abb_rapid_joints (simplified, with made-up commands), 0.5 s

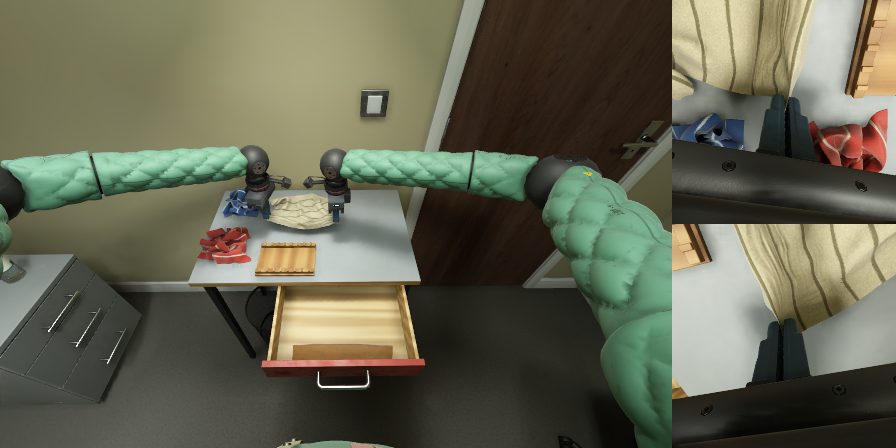R joints 77 25 -95 91 76 -79 -23, 792 2 870, 1 0 -100, 100 2 1, 2. L joints 80 44 -100 95 81 -73 -49, 806 233 871, 0 0 -100, -98 22 0, 2. Torso joints 759. Base. Head 0 46. Camera 147 3 1518, 69 0 -73, 0 -100 0
T_ROB_R: MoveAbsJ [76.6,25.1,-95.5,91.2,76.5,-79.0,-23.3], v10, fine, tool0;
T_ROB_R: g_MoveTo 2.4;
T_ROB_L: MoveAbsJ [80.3,44.0,-100.2,95.3,80.7,-73.5,-49.4], v10, fine, tool0;
T_ROB_L: g_MoveTo 2.2;
Set_torso [758.6];
Set_base [0.0,0.0,0.0];
Set_head [0.0,45.9];

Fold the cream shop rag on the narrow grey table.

T_ROB_R: MoveAbsJ [82.4,29.3,-93.2,96.8,81.7,-83.8,-21.7], v300, fine, tool0;
T_ROB_L: MoveAbsJ [86.1,45.2,-98.1,101.0,84.7,-79.7,-34.4], v200, fine, tool0;
T_ROB_L: g_MoveTo 0.0;
